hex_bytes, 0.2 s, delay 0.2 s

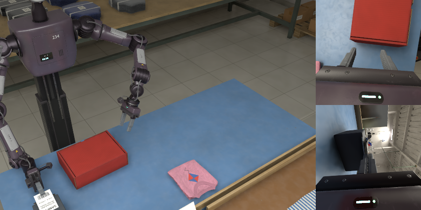R -543 1266 1025, 56 0 -83, 0 -100 0, 0. L -182 1170 1385, -31 88 -37, -61 12 79, 61. Base. Camera 1350, -1 60 80, 100 1 0

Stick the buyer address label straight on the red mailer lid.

80481B7C0800800800F5A800800800800800800711800800800
